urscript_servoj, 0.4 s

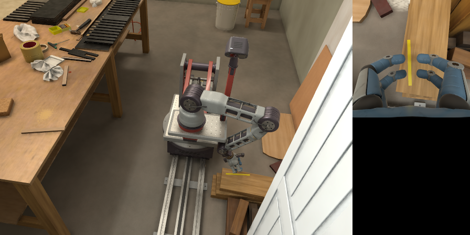R joints -79 87 132 -10 -71 79, 325 353 210, -6 54 -84, 99 10 0, 21, tips 18 -18 130, 18 18 131, -18 18 131, -18 -18 131. Torso joints 76. Base. Camera 1489 69 1755, -71 -10 -70, -16 99 2
servoj([-1.3856, 1.5140, 2.3050, -0.1664, -1.2368, 1.3864])
rq_move(213)
set_thumb([0.018, -0.018, 0.130])
set_index([0.018, 0.018, 0.131])
set_middle([-0.018, 0.018, 0.131])
set_ring([-0.018, -0.018, 0.131])
set_torso([0.076])
set_base([0.000, 0.000, 0.0000])

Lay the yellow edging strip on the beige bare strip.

servoj([-1.4045, 1.5278, 2.2659, -0.1569, -1.2139, 1.4032])
set_thumb([0.018, -0.019, 0.131])
set_index([0.018, 0.019, 0.130])
set_middle([-0.018, 0.019, 0.130])
